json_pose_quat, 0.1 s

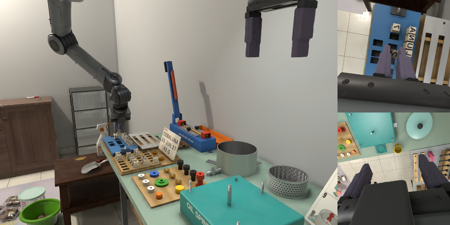R 340 -412 460, 0 0 -100, 0 -100 0, 94. L 236 418 104, 0 50 -87, 100 0 0, 16. Base. Camera -26 -740 455, 41 88 -23, 90 -43 -2
{"right": {"position": [0.340, -0.412, 0.460], "rotation": [0.001, -1.000, 0.000, 0.000], "gripper": 0.094}, "left": {"position": [0.236, 0.418, 0.104], "rotation": [0.183, -0.684, -0.682, -0.183], "gripper": 0.016}, "base": [0.000, 0.000, 0.000]}

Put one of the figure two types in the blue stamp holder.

{"right": {"position": [0.339, -0.412, 0.460], "rotation": [0.000, -1.000, 0.000, 0.000]}, "left": {"position": [0.236, 0.450, 0.098], "gripper": 0.010}}
